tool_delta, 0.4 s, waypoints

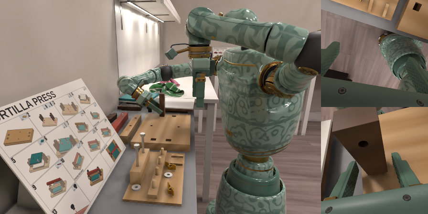R -2 335 1075, 81 58 -11, -13 0 -99, 56. L 112 173 673, 1 100 0, 5 0 100, 110. Base. Camera 397, 0 29 96, 100 1 0

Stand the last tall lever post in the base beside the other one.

R492489452500490500500 L500500500
